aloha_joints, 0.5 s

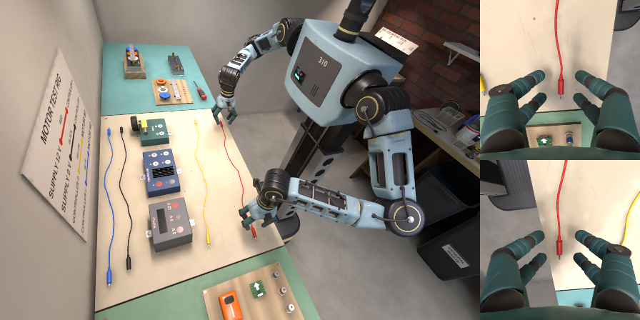R joints -4 60 -30 133 46 -87 57, 296 -234 56, 1 4 -100, 99 -11 0, 40, tips 19 -28 131, 19 28 131, -19 28 131, -19 -28 131. L joints -2 55 -20 121 51 -90 30, 351 285 54, 0 -4 -100, -99 10 0, 39, tips 19 28 131, 19 -28 131, -19 -28 131, -19 28 131. Torso joints 764. Base. Camera 624 528 703, -36 -57 -74, -92 35 18
[-0.036, 0.960, -0.348, 2.105, 0.892, -1.568, 0.521, 0.35, 0.019, 0.028, 0.131, 0.019, -0.028, 0.131, -0.019, -0.028, 0.131, -0.019, 0.028, 0.131, -0.068, 1.039, -0.521, 2.322, 0.810, -1.524, 0.989, 0.36, 0.019, -0.028, 0.131, 0.019, 0.028, 0.131, -0.019, 0.028, 0.131, -0.019, -0.028, 0.131, 0.764, 0.000, 0.000, 0.000]

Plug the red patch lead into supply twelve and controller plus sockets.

[-0.041, 0.957, -0.356, 2.101, 0.882, -1.560, 0.522, 0.35, 0.019, 0.028, 0.131, 0.019, -0.028, 0.131, -0.019, -0.028, 0.131, -0.019, 0.028, 0.131, -0.073, 1.030, -0.537, 2.315, 0.788, -1.522, 0.995, 0.36, 0.019, -0.028, 0.131, 0.019, 0.028, 0.132, -0.019, 0.028, 0.132, -0.019, -0.028, 0.132, 0.764, 0.000, 0.000, 0.000]
